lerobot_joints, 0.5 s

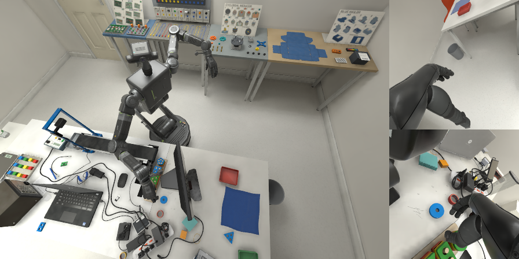R joints 38 59 -15 82 38 -75 37, 534 -570 89, -1 0 -100, 80 -60 0, 36, tips 15 21 124, 24 72 125, 7 73 125, -10 40 66, -21 39 60. L joints 77 130 -72 124 124 -54 -38, 246 472 211, 0 0 -100, -91 42 0, 96, tips 15 12 123, 21 -106 124, 4 -106 125, -13 -107 122, -28 -104 102. Torso joints 219. Base. Camera 826 -457 1163, -31 35 -88, 79 61 -3
{"right_j1.pos": 38.0, "right_j2.pos": 59.5, "right_j3.pos": -15.0, "right_j4.pos": 81.7, "right_j5.pos": 38.4, "right_j6.pos": -75.0, "right_j7.pos": 37.4, "right_grip.pos": 38, "right_thumb_x.pos": 14.6, "right_thumb_y.pos": 20.9, "right_thumb_z.pos": 124.2, "right_index_x.pos": 23.8, "right_index_y.pos": 72.1, "right_index_z.pos": 125.1, "right_middle_x.pos": 6.5, "right_middle_y.pos": 72.6, "right_middle_z.pos": 124.7, "right_ring_x.pos": -9.8, "right_ring_y.pos": 40.4, "right_ring_z.pos": 65.9, "right_little_x.pos": -21.5, "right_little_y.pos": 38.8, "right_little_z.pos": 59.6, "left_j1.pos": 77.0, "left_j2.pos": 130.3, "left_j3.pos": -72.1, "left_j4.pos": 124.0, "left_j5.pos": 123.6, "left_j6.pos": -53.9, "left_j7.pos": -37.7, "left_grip.pos": 100, "left_thumb_x.pos": 15.0, "left_thumb_y.pos": 12.0, "left_thumb_z.pos": 123.1, "left_index_x.pos": 21.1, "left_index_y.pos": -105.7, "left_index_z.pos": 124.2, "left_middle_x.pos": 4.0, "left_middle_y.pos": -106.2, "left_middle_z.pos": 125.3, "left_ring_x.pos": -12.5, "left_ring_y.pos": -106.9, "left_ring_z.pos": 121.5, "left_little_x.pos": -28.1, "left_little_y.pos": -104.4, "left_little_z.pos": 102.2, "t1.pos": 219.2, "forward.pos": 0.0, "left.pos": 0.0, "turn_left.pos": 0.0}

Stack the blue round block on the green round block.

{"right_j1.pos": 46.4, "right_j2.pos": 55.2, "right_j3.pos": -18.0, "right_j4.pos": 66.2, "right_j5.pos": 50.0, "right_j6.pos": -65.0, "right_j7.pos": 6.9, "right_grip.pos": 38, "right_thumb_x.pos": 14.8, "right_thumb_y.pos": 20.9, "right_thumb_z.pos": 124.2, "right_index_x.pos": 23.8, "right_index_y.pos": 71.9, "right_index_z.pos": 125.0, "right_middle_x.pos": 6.5, "right_middle_y.pos": 72.7, "right_middle_z.pos": 124.7, "right_ring_x.pos": -9.9, "right_ring_y.pos": 40.5, "right_ring_z.pos": 64.9, "right_little_x.pos": -21.2, "right_little_y.pos": 38.8, "right_little_z.pos": 60.0, "left_j1.pos": 77.0, "left_j2.pos": 130.3, "left_j3.pos": -72.1, "left_j4.pos": 124.0, "left_j5.pos": 123.6, "left_j6.pos": -53.9, "left_j7.pos": -37.7, "left_grip.pos": 100, "left_thumb_x.pos": 15.0, "left_thumb_y.pos": 12.0, "left_thumb_z.pos": 123.1, "left_index_x.pos": 21.1, "left_index_y.pos": -105.7, "left_index_z.pos": 124.2, "left_middle_x.pos": 4.0, "left_middle_y.pos": -106.2, "left_middle_z.pos": 125.3, "left_ring_x.pos": -12.5, "left_ring_y.pos": -106.9, "left_ring_z.pos": 121.5, "left_little_x.pos": -28.1, "left_little_y.pos": -104.4, "left_little_z.pos": 102.2, "t1.pos": 219.2, "forward.pos": -0.1, "left.pos": -0.3, "turn_left.pos": 0.0}
